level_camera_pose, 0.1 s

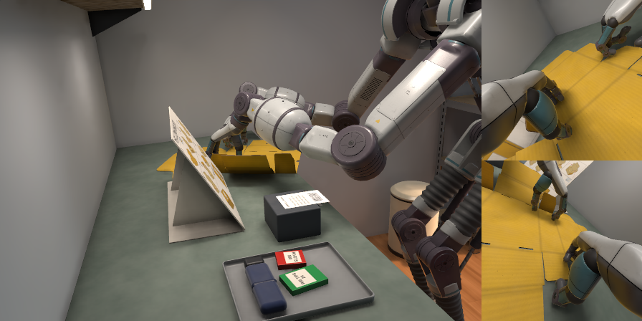R -58 484 1595, -3 99 -10, -66 -10 -74, 28, tips 23 24 134, 25 91 135, 9 55 93. L -85 465 1347, 0 100 0, 91 0 -41, 62, tips 21 -16 154, 30 -99 154, 5 -99 154. Base. Camera 489, -2 32 95, 100 8 0
R485621649497599490434490426028t500500500i500500500m500500500 L479616587500600500591500459062t500500500i500500500m500500500 B500500500

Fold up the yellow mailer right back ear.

R485620648497599490433490426013t504505498i499500500 L479619587500600501591500459060t501498500i499500500m500499501
